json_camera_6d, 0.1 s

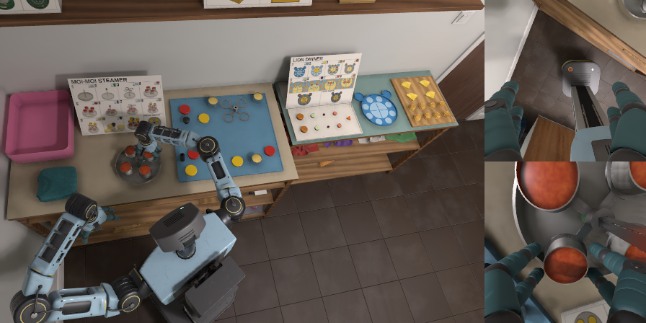R -457 -38 1674, -14 43 89, -96 -29 0, 58, tips 19 -37 131, 19 37 131, -19 37 131, -19 -37 131. L -514 230 1221, -14 43 89, 74 -55 38, 112, tips 19 66 131, 19 -66 131, -19 -66 131, -19 66 131. Base. Camera 1607, 14 -43 -89
{"right": {"position": [-0.457, -0.038, 1.674], "rotation": [-0.259, 0.854, -0.451, -0.956, -0.292, -0.005], "gripper": 0.058, "thumb": [0.019, -0.037, 0.131], "index": [0.019, 0.037, 0.131], "middle": [-0.019, 0.037, 0.131], "ring": [-0.019, -0.037, 0.131]}, "left": {"position": [-0.514, 0.230, 1.221], "rotation": [-0.654, -0.716, 0.245, 0.744, -0.550, 0.378], "gripper": 0.112, "thumb": [0.019, 0.066, 0.131], "index": [0.019, -0.066, 0.131], "middle": [-0.019, -0.066, 0.131], "ring": [-0.019, 0.066, 0.131]}, "base": [0.000, 0.000, 0.000]}

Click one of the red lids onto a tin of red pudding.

{"right": {"position": [-0.440, -0.057, 1.639], "rotation": [-0.275, 0.849, -0.452, -0.952, -0.307, 0.004], "gripper": 0.058, "thumb": [0.018, -0.037, 0.131], "index": [0.019, 0.038, 0.131], "middle": [-0.019, 0.037, 0.131], "ring": [-0.019, -0.037, 0.132]}, "left": {"position": [-0.514, 0.230, 1.221], "rotation": [-0.654, -0.716, 0.245, 0.744, -0.550, 0.379], "gripper": 0.112, "thumb": [0.019, 0.066, 0.131], "index": [0.019, -0.066, 0.131], "middle": [-0.019, -0.066, 0.131], "ring": [-0.019, 0.066, 0.131]}, "base": [0.000, 0.000, 0.000]}
